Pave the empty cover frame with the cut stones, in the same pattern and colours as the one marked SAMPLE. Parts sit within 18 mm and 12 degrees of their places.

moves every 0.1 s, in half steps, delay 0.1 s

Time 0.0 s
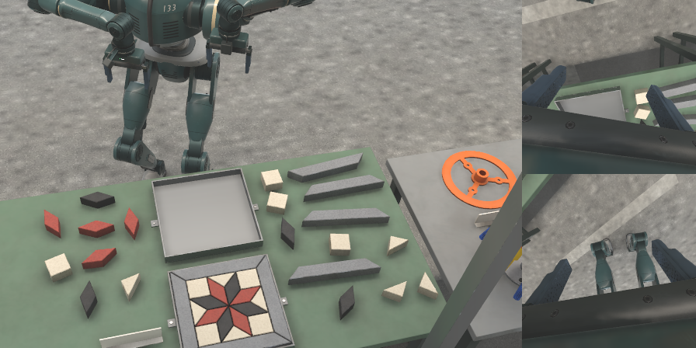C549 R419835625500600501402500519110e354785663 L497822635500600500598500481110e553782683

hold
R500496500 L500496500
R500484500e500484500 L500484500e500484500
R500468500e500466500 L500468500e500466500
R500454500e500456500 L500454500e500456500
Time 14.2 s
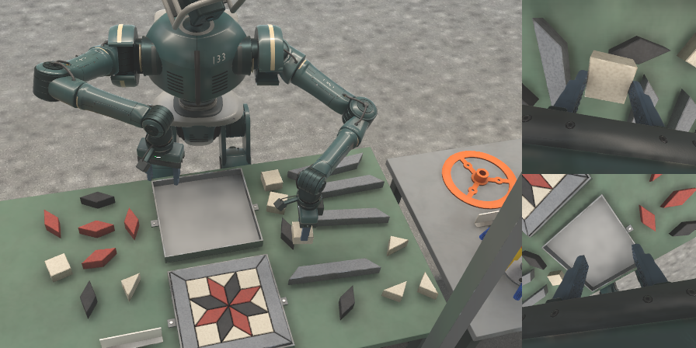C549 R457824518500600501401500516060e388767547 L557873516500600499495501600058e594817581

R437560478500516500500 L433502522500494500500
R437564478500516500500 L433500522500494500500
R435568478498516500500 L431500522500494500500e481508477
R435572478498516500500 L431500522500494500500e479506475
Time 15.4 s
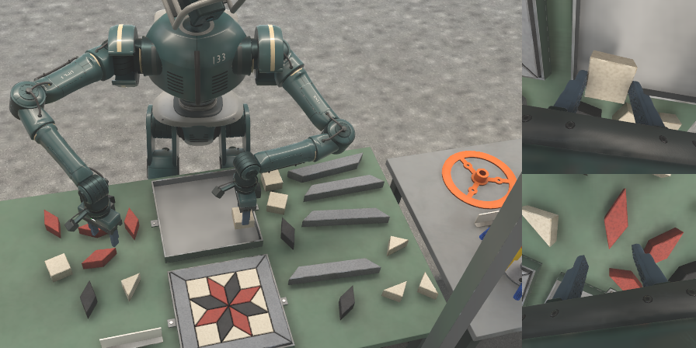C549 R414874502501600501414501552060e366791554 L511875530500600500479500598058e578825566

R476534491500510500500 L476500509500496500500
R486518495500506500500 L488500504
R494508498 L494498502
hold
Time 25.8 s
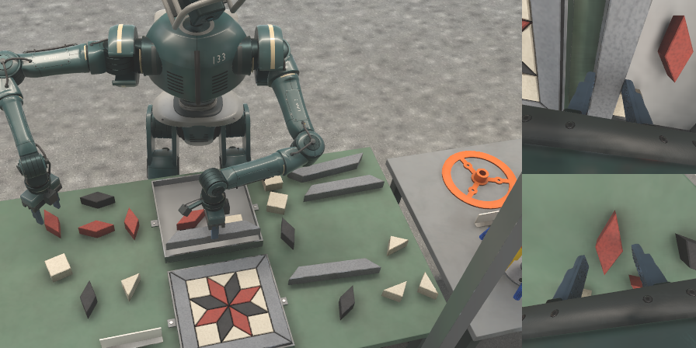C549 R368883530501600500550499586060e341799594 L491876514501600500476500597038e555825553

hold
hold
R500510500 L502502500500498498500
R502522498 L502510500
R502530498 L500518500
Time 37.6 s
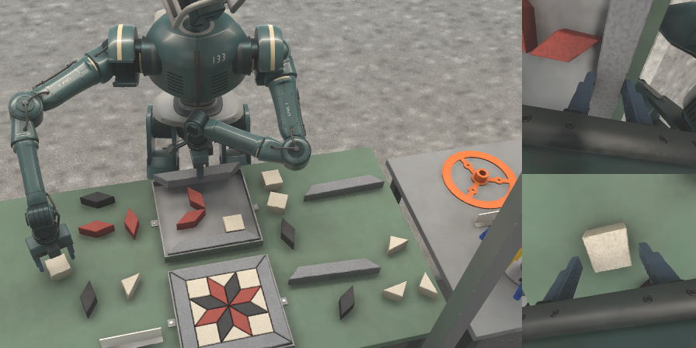C549 R381888491501600500586499551076e362804558 L476881573502600499476502597038e547832553

L500526504
L500520504
R500500500 L498510502
L498504500
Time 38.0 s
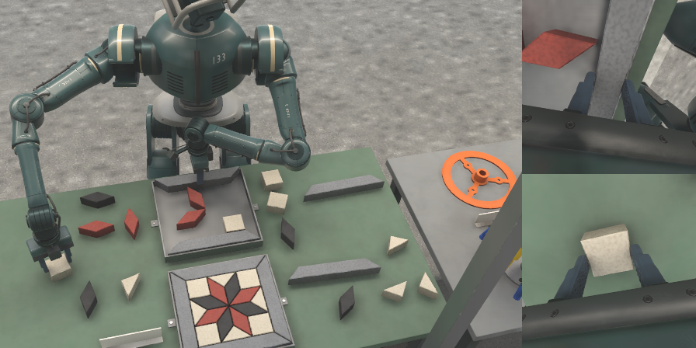C549 R381890491501600500586499551057e362805558 L476888573502600499476502597038e548834555

hold
L500502500500498500510
L502502500500498500506
hold
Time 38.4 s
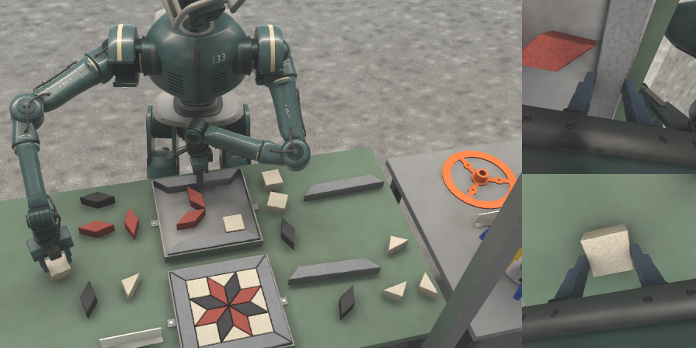C549 R381890491501600500586499551057e362805558 L476889573502600499475502597043e548835555

hold
hold
hold
R500486500 L500486500
R500468500 L502472500500500500512
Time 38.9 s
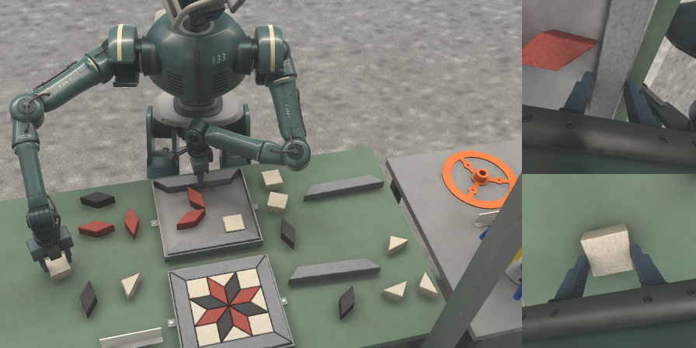C549 R381890491501600500586499551057e362805558 L476889573502600499475502597044e548835555

R504448500 L508464498500494500500
R508438504 L518462495500486500522
R520440507500502500500 L534468491500478500500
R538454513500504500500 L546480488500472500515
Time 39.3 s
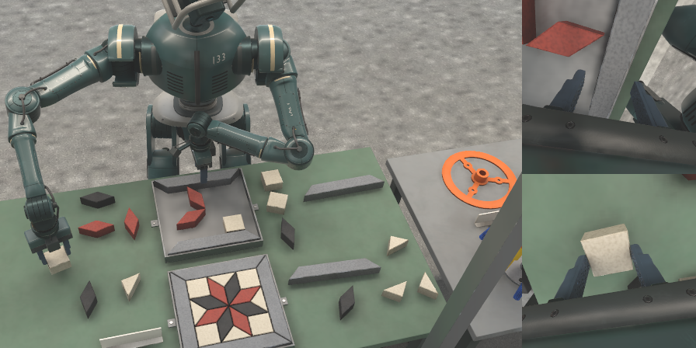C549 R383879492501600500586499550057e360801560 L479881573502600499468502595067e550832554

R559470520500508500500 L559492482500470500500
R577484527500508500500e508482494 L565500480500470500500
R593494533502508500500e514482487 L567502482500468500500
R601500536502508500500 L567502482500470500500
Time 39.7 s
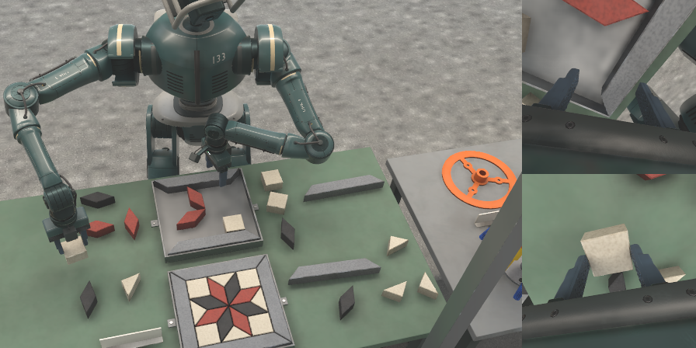C549 R397873497501600500589499546057e360797560 L492879569501600499447502585078e564830559

R605502538500508500500 L567504480500470500500
R605500538500508500500 L567504480500470500500
R603500538500508500500 L567504482500470500500
R603500536500508498500 L565504480500470498500
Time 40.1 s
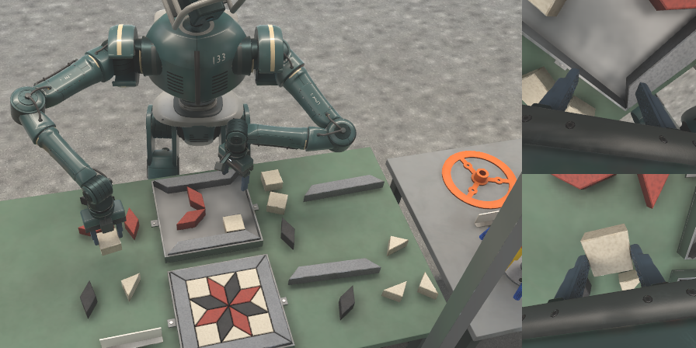C549 R420874505500600500592500540057e366796554 L507880565501600499429501570078e580827569

R603502536500508498500e553498462 L565504480500470498500
R603502538502508500500e557496462 L567504480500472500500
R603500536500508500500e563502462 L567506482500472500500
R603502536500510500500e569502464 L565506480500470500500
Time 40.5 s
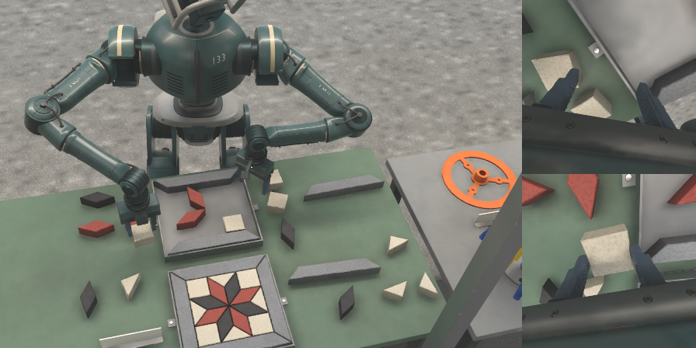C549 R442875513500600501594500534057e377796546 L522881560501600500415501552078e592822580

R595504533500510500500 L561506482500470500500
R589502531500508500500 L557504484500470500500
R575498527500506498500 L549502486500472500500
R557500522500506498500 L538504489500476500500
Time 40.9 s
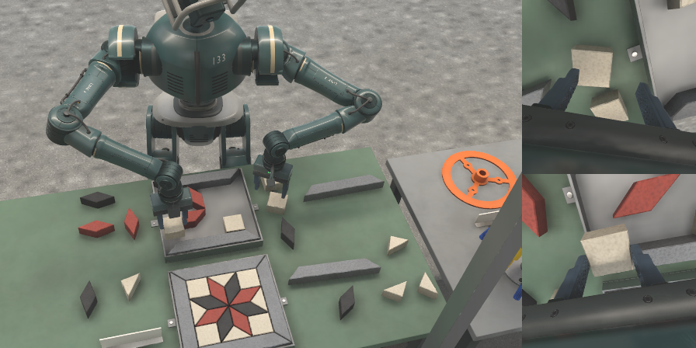C549 R463876521500600500596500528057e392797539 L535882557501600500405501531078e600818591

R538500513500506500500 L524502493500482500500
R522500507 L512500496500490500500
L504500498500496500500
R502498502
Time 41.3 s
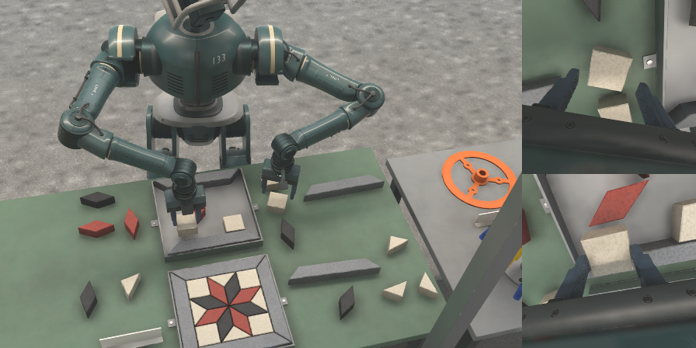C549 R470876523500600500597500525057e400798537 L540882555501600500402501520078e602816596

L500500500
hold
L500502500
R498506498 L500512500
R498514498 L500522500
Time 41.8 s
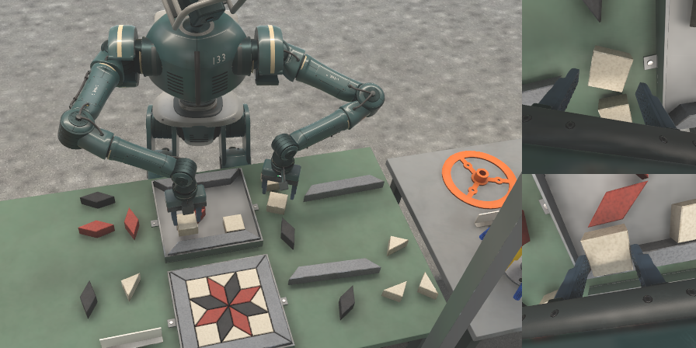C549 R470876523500600500597500525057e400798537 L540883555501600500402501520078e602816596

R498522500 L500528500
R500524500 L502528500498500500491
R500528500 L500522500e496500496
R500532500 L500514500500498498469
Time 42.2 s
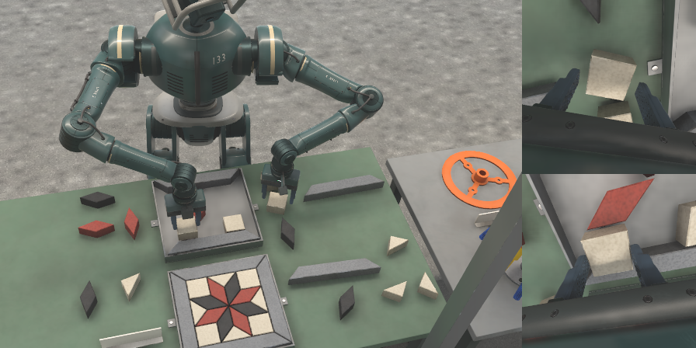C549 R470881523500600500597500525057e400801537 L540889555501600500402501520072e601818596

R500530502
R500524502 L500502502500500500500
R500514500
R500508500
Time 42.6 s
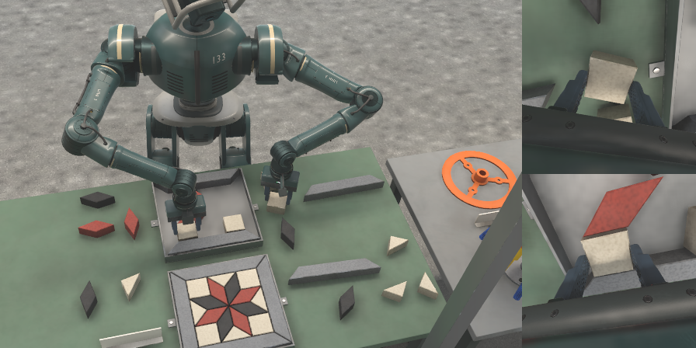C549 R470888523500600500597500525057e402804537 L540890555502600500402502519058e601817595

hold
R500500500500500498510
R500500500500500500506
hold
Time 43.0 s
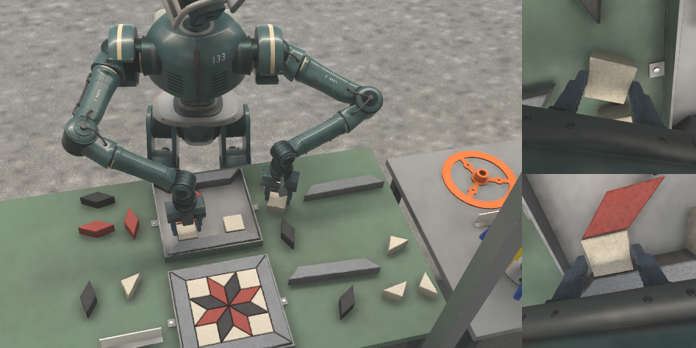C549 R470889523501600500597499525066e401805537 L540890555502600500402502519058e601817595

hold
hold
hold
R500486500 L500486500
R498472500 L500470500
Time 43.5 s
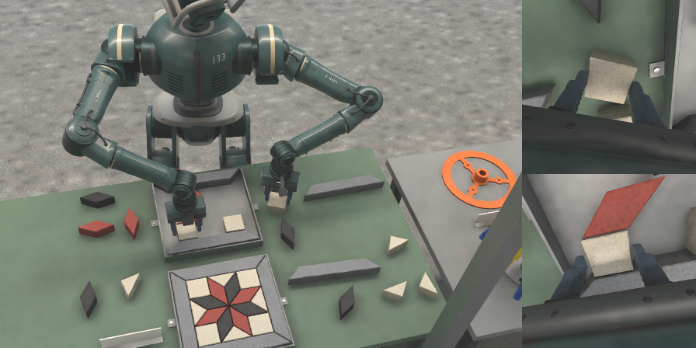C549 R470889523500600500597500525063e402805537 L540890555502600500402502519058e601817595

R490464504500496500500 L498450500
R476464507500492500497 L492438502
R458472508500486500500 L480442503500494500500
R442484512500482500500 L464456509500486500500
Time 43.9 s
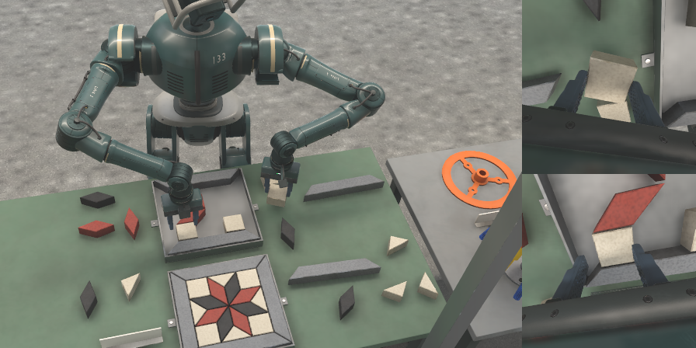C549 R468881524500600500596500528061e398801537 L540881556501600500402501519058e602814595

R427494515500482500500 L441474514500480500500
R419504517502482500500e429488527 L423486517500478500500
R417508517502482500500 L409496521500476500500
R417508517500480500500 L403504522500476500500
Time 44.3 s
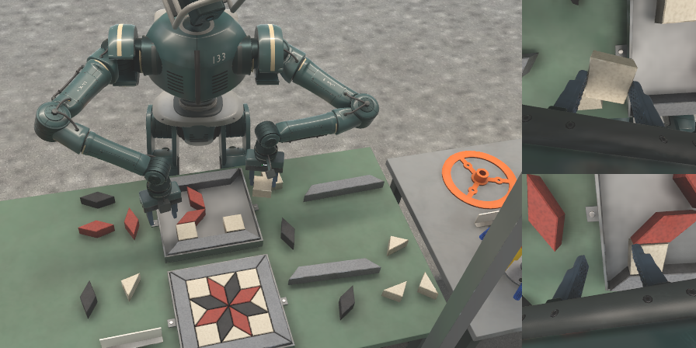C549 R450880527501600501590499543060e384798542 L525874559502600500400502503058e597818586

R421510517500480502500 L407506523500476500500
R427510515500482502500 L413504521500476500500e426540435
R440508512500484500500 L427504519500478502500e430530449
R454506510502486500500 L443502514500480502500e445524466
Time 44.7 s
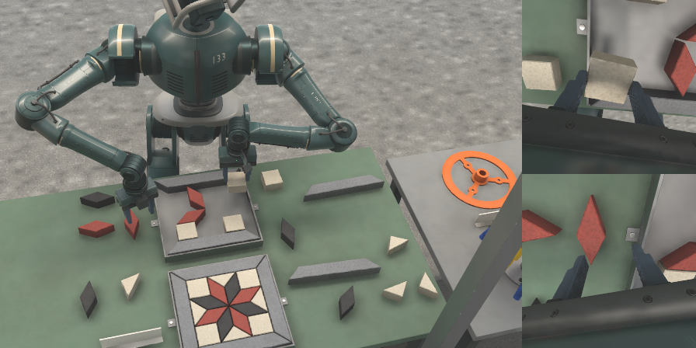C549 R434882531500600500583500555060e369797551 L505876564502600499401502486058e580828570

R470502507500490500500 L464502509502484500500e461516479
R484502503500494502500 L480502505500490500500
R492502502500496502500
R498500500 L498498502
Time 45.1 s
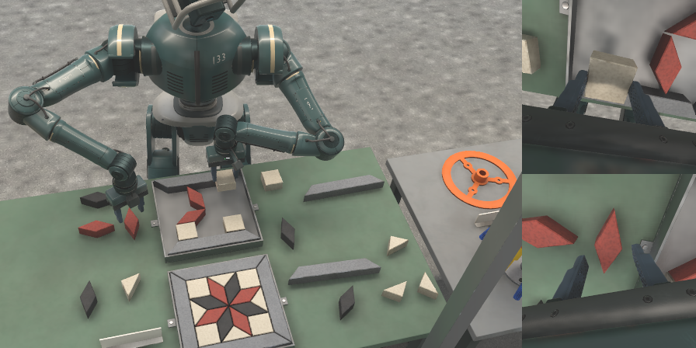C549 R428883532500600501579500561060e363797556 L497876565502600499403501475058e571832564

hold
hold
R500512500 L500506498
R500524500 L500516498
R500528500 L500522500
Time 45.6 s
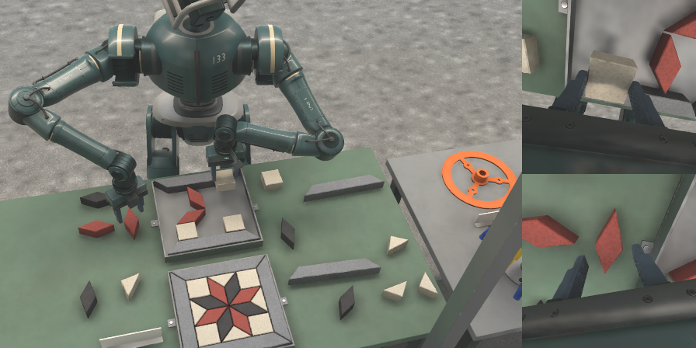C549 R428884532500600501579500561060e363798556 L497877565501600499403501476058e571832564

R500528500500500500491 L500524502
R500522500e506504494 L500530502
R500514500500500500473 L500532502
L500530502
